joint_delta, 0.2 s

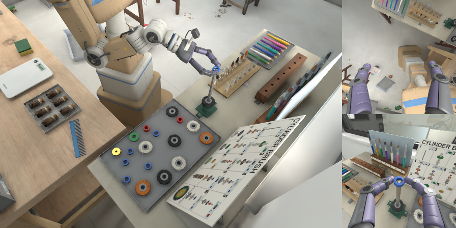R joints 13 4 -7 115 0 -60 95, 561 -245 250, 91 6 -40, 6 -100 0, 22, tips 0 -19 146, 0 19 146. L joints 148 -1 -146 66 -78 73 -137, 421 214 479, 0 0 -100, 0 -100 0, 126, tips 0 75 146, 0 -74 147. Torso joints 574. Base. Camera 622 -822 804, -20 51 -83, 93 37 1

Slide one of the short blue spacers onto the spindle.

R487505493484507529501485t500505498i500494498 L500499499499500501500500 B500500500
